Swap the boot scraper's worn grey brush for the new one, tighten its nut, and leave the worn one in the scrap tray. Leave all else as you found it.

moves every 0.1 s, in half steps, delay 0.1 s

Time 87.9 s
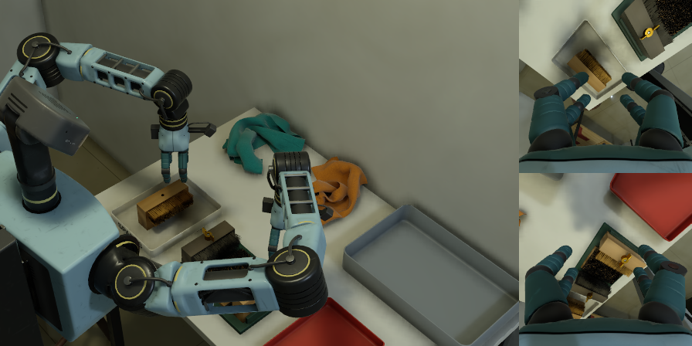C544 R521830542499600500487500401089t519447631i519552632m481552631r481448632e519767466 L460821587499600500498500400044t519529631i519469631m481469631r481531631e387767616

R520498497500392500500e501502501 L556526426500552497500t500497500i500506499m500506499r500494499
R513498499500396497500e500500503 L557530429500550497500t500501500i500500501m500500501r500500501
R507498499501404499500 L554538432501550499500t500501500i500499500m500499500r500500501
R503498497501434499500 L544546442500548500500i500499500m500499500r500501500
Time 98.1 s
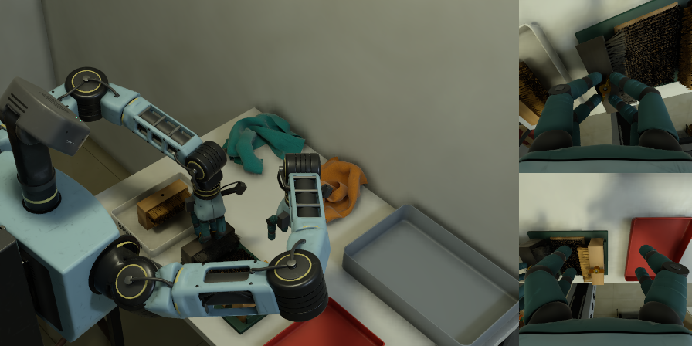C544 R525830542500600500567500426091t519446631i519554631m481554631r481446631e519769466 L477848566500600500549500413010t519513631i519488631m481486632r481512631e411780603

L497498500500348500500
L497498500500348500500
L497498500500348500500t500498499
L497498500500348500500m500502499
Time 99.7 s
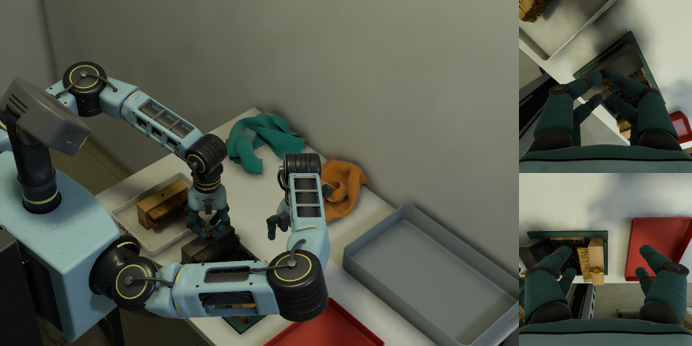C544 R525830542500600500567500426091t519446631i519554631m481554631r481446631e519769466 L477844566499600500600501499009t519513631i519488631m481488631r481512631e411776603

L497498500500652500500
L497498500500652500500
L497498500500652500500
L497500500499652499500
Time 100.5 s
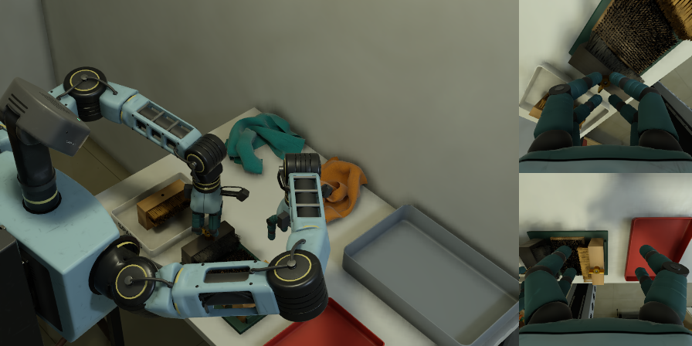C544 R525830542500600500567500426091t519446631i519554631m481554631r481446631e519769465 L477844566500600500477500403009t519513631i519488631m481487631r481512631e411780604

L497532500500536500500
L497524500500456500500
L497510500500394500500
L497502500500362500500m500501500
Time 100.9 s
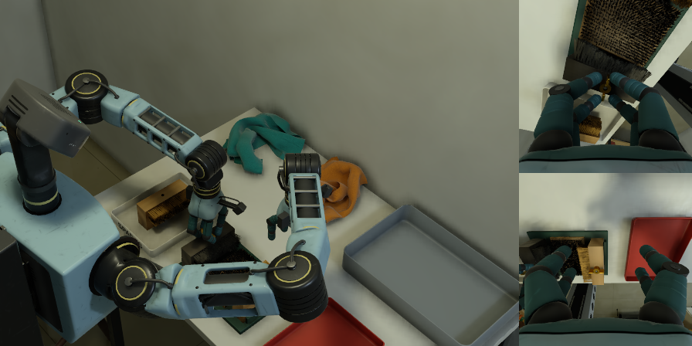C544 R525830542500600500567500426091t519446631i519554631m481554631r481446631e519769465 L477848566500600500465500406009t519513631i519488631m481486631r481512631e411782604

L497500500501350499500
L497500500501348499500m500502500
L497500500501348499500t500499500
L497500500500348500500
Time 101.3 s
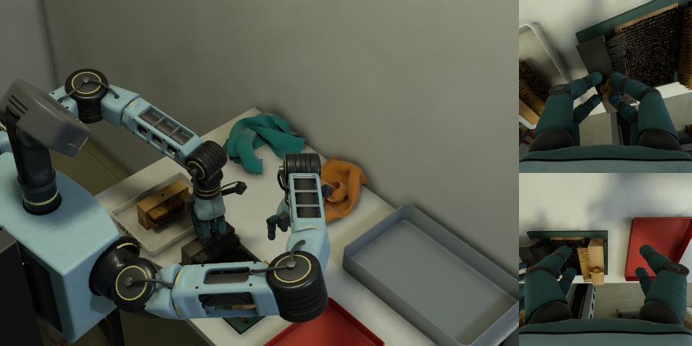C544 R525830542500600500567500426091t519446631i519554631m481554631r481446631e519769465 L477848566500600501549501413010t519513631i519488631m481486631r481512631e411781603

L497498500500348500500t500498500m500502500
L497498500500348500500
L497498500500348500500t500498500m500502500
L497500500500348500500
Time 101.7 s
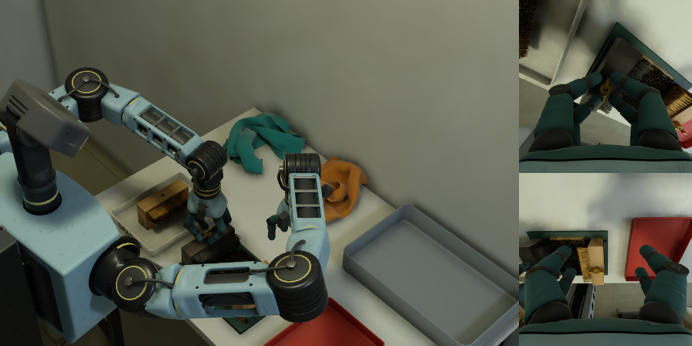C544 R525830542500600500567500426091t519446631i519554631m481554631r481446631e519769465 L477848566500600500599501484009t519513631i519488631m481487632r481512631e412780603

L497500500500348500500
L497500500500348500500
L497498500500374500500m500502499
L497498500500422500500
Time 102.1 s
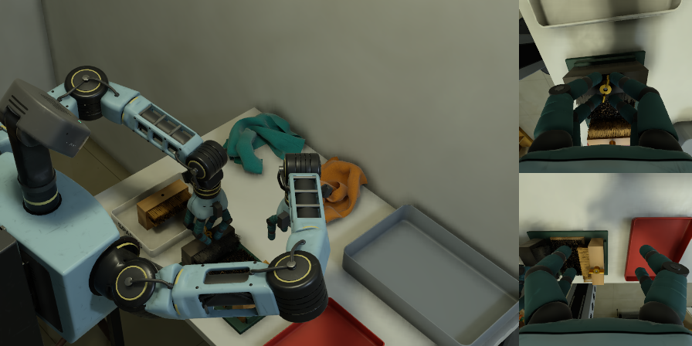C544 R525830542500600500567500426091t519446631i519554631m481554631r481446631e519769465 L477848566499600500575500566009t519513631i519488631m481487632r481512631e412779603

hold
hold
hold
hold
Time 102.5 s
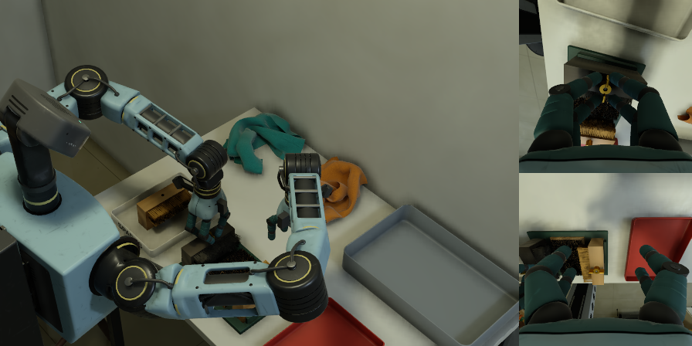C544 R525830542500600500567500426091t519446631i519554631m481554631r481446631e519769465 L477848566499600500557501582009t519512631i519488631m481488631r481512631e412778603

L497482497500484500500
L497466497500480500500t500499499
L496468499501522499500
L497480500500582500500
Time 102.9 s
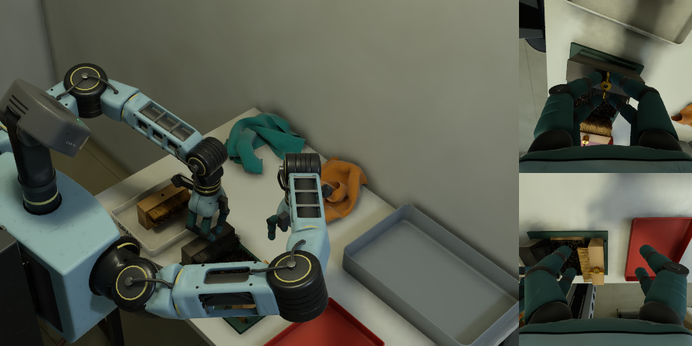C544 R525830542500600500567500426091t519446631i519554631m481554631r481446631e519769465 L477845566499600500552501586008t519512631i519488631m481488631r481512631e412777603

L497494500500626500500m500499500e503504500
L499498501500644500500t500501500
L497500500500650500500
L497500500500652500500
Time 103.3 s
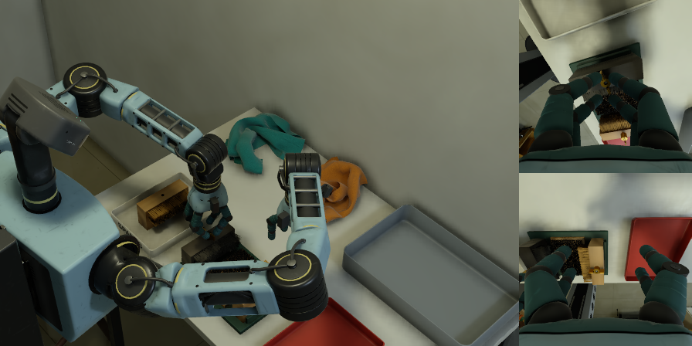C544 R525830542500600500567500426091t519446631i519554631m481554631r481446631e519769466 L477844566499600500595501532008t519512630i519488631m481488631r481512631e411777603

L497498500500652500500
L497498500499652499500
L497498500499652499500
L497498500499652499500
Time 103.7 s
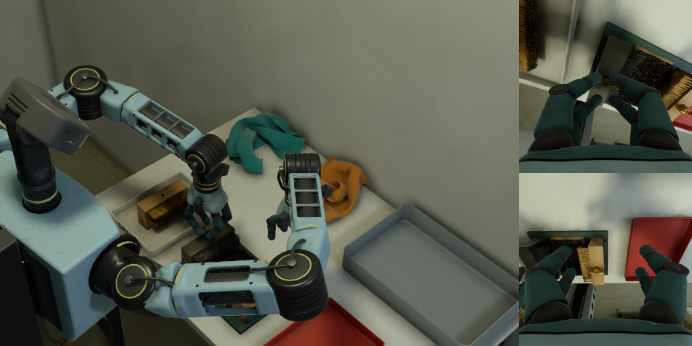C544 R525830542500600500567500426091t519446631i519554631m481554631r481446631e519769466 L477844566500600500584500446009t519512631i519488631m481488631r481512631e411779603

L497500500501652499500
L496500499501652499500
L496500499500652500500
L497502500500646500500
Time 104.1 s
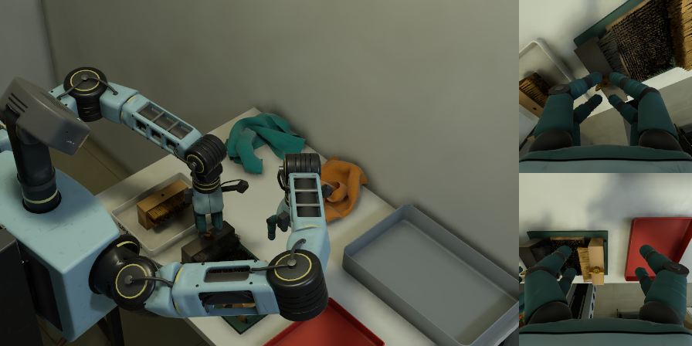C544 R525830542500600500567500426091t519446631i519554631m481554631r481446631e519769466 L477844566500600500510500401009t519512631i519488631m481488631r481512631e411780604

L497516500500618500500
L497532500500574500500
L497530500500496500500
L497518500499422499500
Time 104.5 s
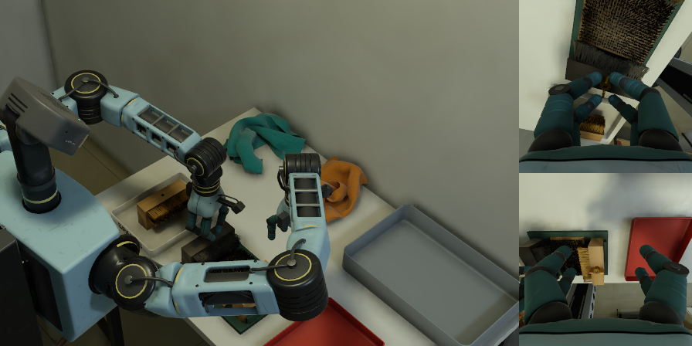C544 R525830542500600500567500426091t519446631i519554631m481554631r481446631e519769466 L477847566500600500450500413009t519513631i519488631m481487631r481512631e411783604

L497506500500374500500t500500501
L497500500500354500500e504492496
L497500500500350500500
L497498500501348499500m500502500
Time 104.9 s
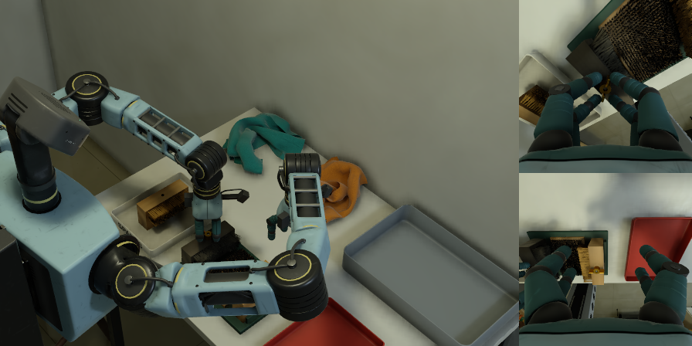C544 R525830542500600500567500426091t519446631i519554631m481554631r481446631e519769466 L477848566500600500517500402010t519513632i519488631m481486631r481512631e411783604

L497498500500348500500
L497498500500348500500t500498499
L497500500500348500500
L497500500500348500500m500502499
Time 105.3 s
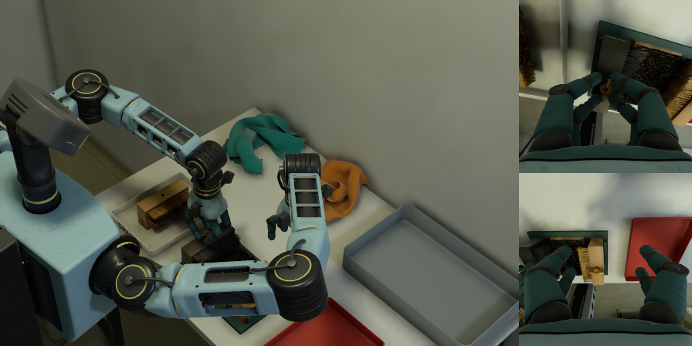C544 R525830542500600500567500426091t519446631i519554631m481554631r481446631e519769465 L477848566500600500588500452010t519513632i519488631m481487632r481512631e411782604

L497498500500348500500m500502499
L497498500500348500500m500502499
L497498500500346500500
L497496500500352500500t500498499
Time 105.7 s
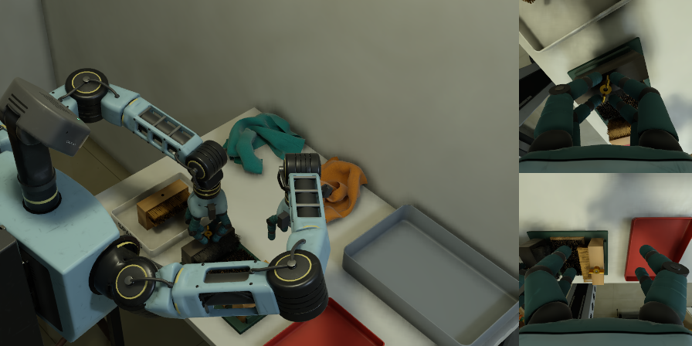C544 R525830542500600500567500426091t519446631i519554631m481554631r481446631e519769465 L477848566500600500592500539009t519513631i519488631m481487631r481512631e411781603

L497480500500382500500
L497466500500426500500m500502499
L497466497500504500500
L497480497500578500500
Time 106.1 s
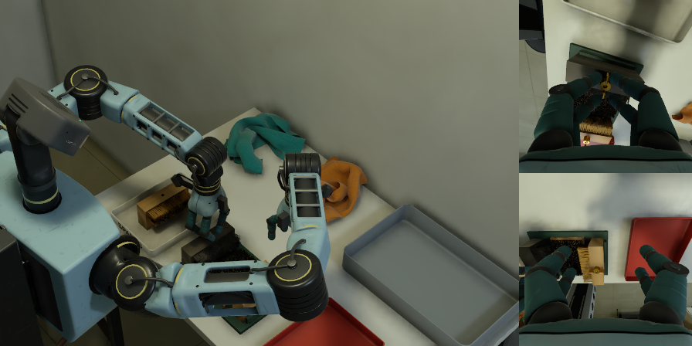C544 R525830542500600500567500426091t519446631i519554631m481554631r481446631e519769466 L477845566500600500552500585008t519512631i519488631m481488631r481512631e411779603

L497494500500626500500t500501500m500500501
L497498500500646500500
L497498500500650500500m500499500
L497498500501652499500t500501501m500499500
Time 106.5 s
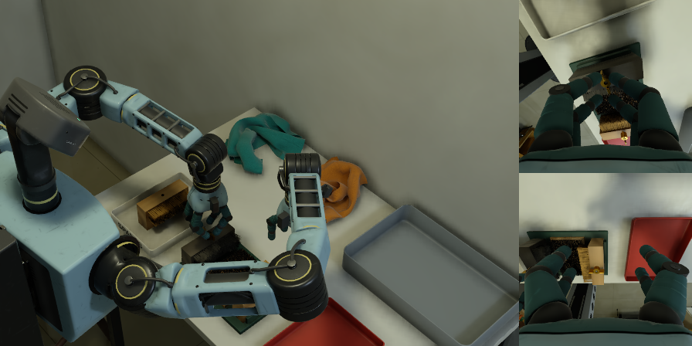C544 R525830542500600500567500426091t519446631i519554631m481554631r481446631e519769465 L477843566499600500595501532008t519512630i519488631m481488631r481512631e411779604

L497500500501652499500
L497500500500652500500
L497500500500652500500e500500500
L497498500500652500500
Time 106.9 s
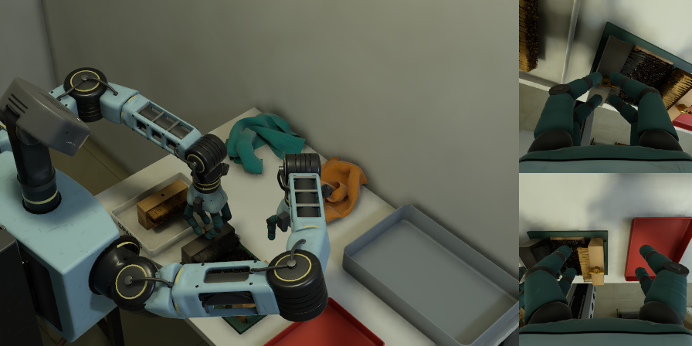C544 R525830542500600500567500426091t519446631i519554631m481554631r481446631e519769465 L477843566500600500584500446009t519513631i519488631m481488631r481512631e411781604

L497498500500652500500
L497498500500652500500
L497500500499652499500
L497502500499646499500
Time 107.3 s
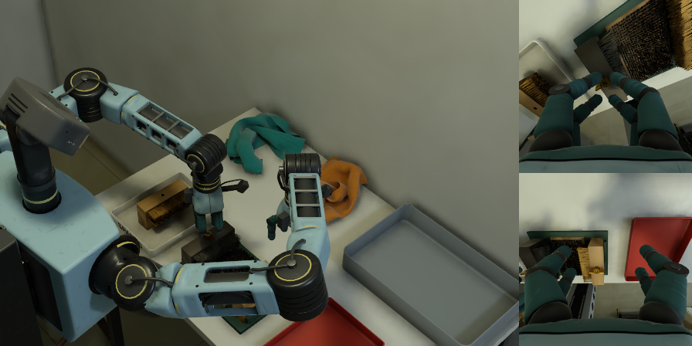C544 R525830542500600500567500426091t519446631i519554631m481554631r481446631e519769465 L477843566500600500510500400009t519513631i519488631m481488631r481512631e411781604

L497518500500618500500
L497532500500574500500
L497530500500496500500
L497518500500422500500
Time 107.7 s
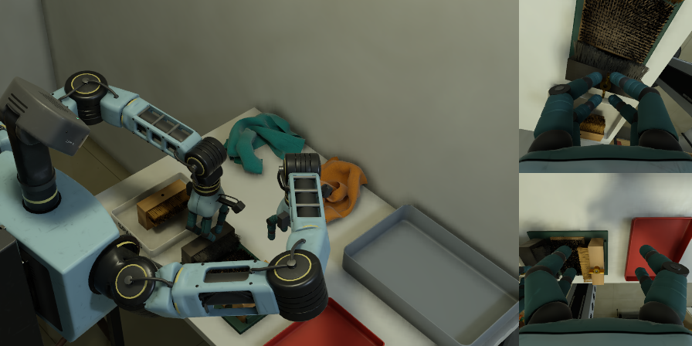C544 R525830542500600500567500426091t519446631i519554631m481554631r481446631e519769465 L477847566500600500450500413009t519513631i519488631m481487631r481512631e411783604

L497506500500374500500
L496500499500354500500t500499499
L497500500501350499500
L497500500501348499500t500498499m500502499
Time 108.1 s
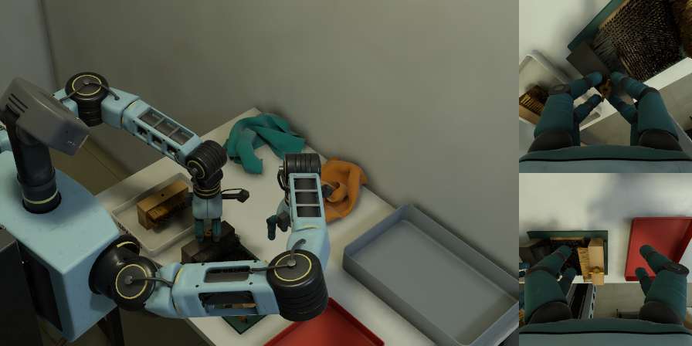C544 R525830542500600500567500426091t519446631i519554631m481554631r481446631e519769465 L477848566500600500517500402010t519514631i519488631m481486631r481512631e411784604

L497498500500348500500
L497498500500348500500
L497498500500348500500
L497498500500348500500
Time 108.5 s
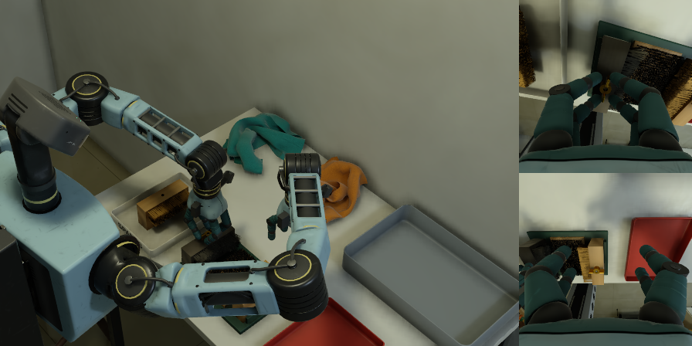C544 R525830542500600500567500426091t519446631i519554631m481554631r481446631e519769465 L477848566500600500588500452009t519513631i519488631m481487631r481512631e411783604

L497498500500346500500m500502499
L497498500500346500500t500498500m500503500e504490496
L497498500500348500500
L497498497500356500500
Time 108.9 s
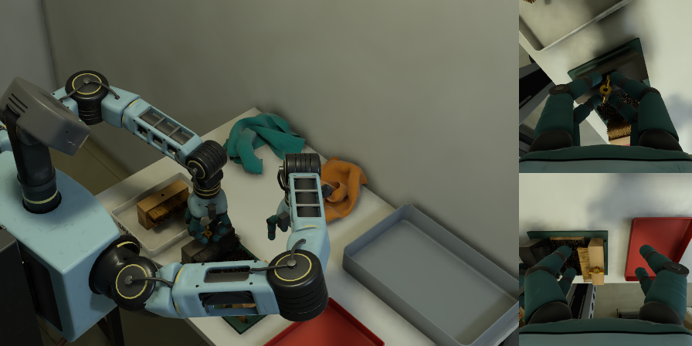C544 R525830542500600500567500426091t519446631i519554631m481554631r481446631e519769465 L477848566500600500592500539009t519513631i519488631m481487631r481512631e411783604

L497498500500398500500
L497500500500446500500t500498499m500502499
hold
hold
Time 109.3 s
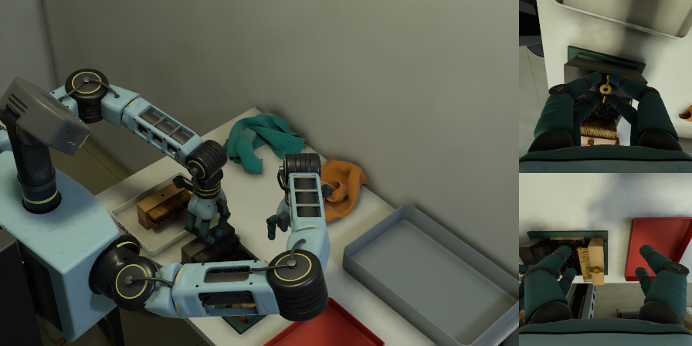C544 R525830542500600500567500426091t519446631i519554631m481554631r481446631e519769465 L477848566500600500558500582009t519512631i519488631m481488631r481512631e411781603

hold
hold
L496480499500484500500
L496464499500478500500t500499500m500501499
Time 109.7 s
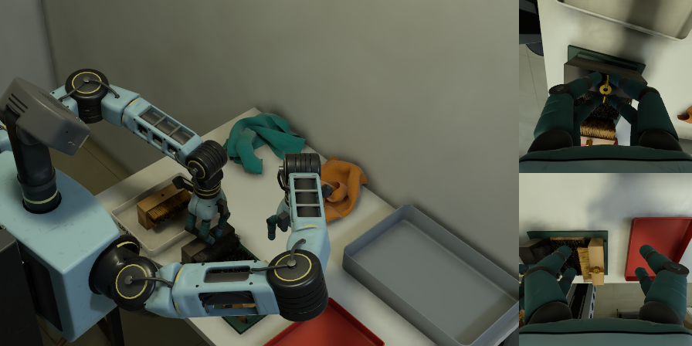C544 R525830542500600500567500426091t519446631i519554631m481554631r481446631e519769465 L477848566500600500557500582008t519512631i519488631m481488631r481512631e411781603

L497466500500522500500
L497480500500582500500t500499500
L497492500500626500500t500501500m500499500
L497498500500644500500m500498501
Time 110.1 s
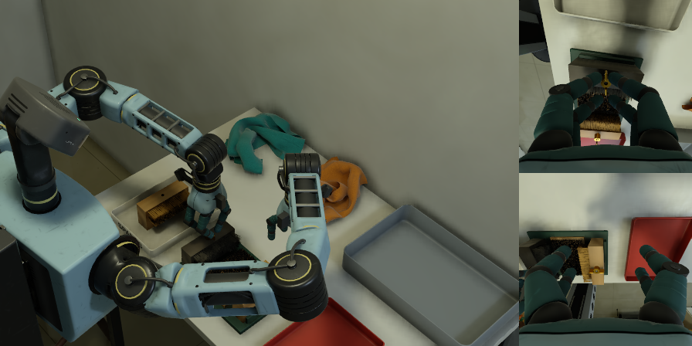C544 R525830542500600500567500426091t519446631i519554631m481554631r481446631e519769465 L477843566499600500573500569007t519511631i519488631m481489630r481512631e411779604

L497500500500650500500
L497500500500652500500
L497498500500652500500
L497498500499652499500
